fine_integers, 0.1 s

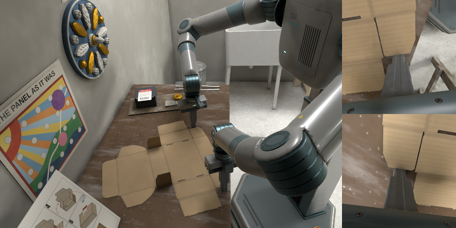R 452 -242 13, 0 -8 -100, 100 -1 0, 0. L 455 149 13, 0 7 -100, -100 1 0, 0. Base. Camera 709 668 820, -13 -78 -61, -97 24 -10
45156,-24237,1288,21907,21776,-872,0,45544,14938,1286,-21740,21919,811,0,0,0,0

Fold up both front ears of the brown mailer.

45178,-23205,1935,21628,21396,-1503,0,45561,13847,1957,-21429,21608,1431,22,29,0,1
